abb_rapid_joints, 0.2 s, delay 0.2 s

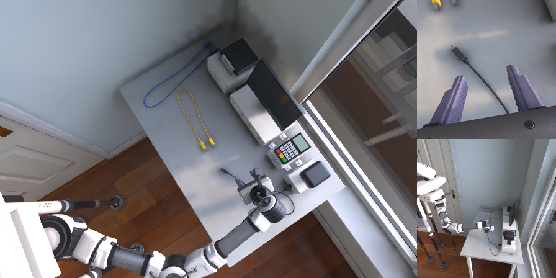R joints 51 84 -73 65 -71 94 -72, 844 -99 87, 0 54 -84, 100 -1 -1, 51. Torso joints 601. Base. Camera 685 -113 1182, 9 19 -98, 89 -46 0
MoveAbsJ [51.2,84.0,-73.1,65.5,-70.6,94.2,-72.4], vmax, fine, tool0;
g_MoveTo 51.3;
Set_torso [600.6];
Set_base [0.0,0.0,0.0];

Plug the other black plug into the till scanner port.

MoveAbsJ [48.8,83.8,-73.8,66.4,-68.9,101.7,-84.4], vmax, fine, tool0;
g_MoveTo 51.2;
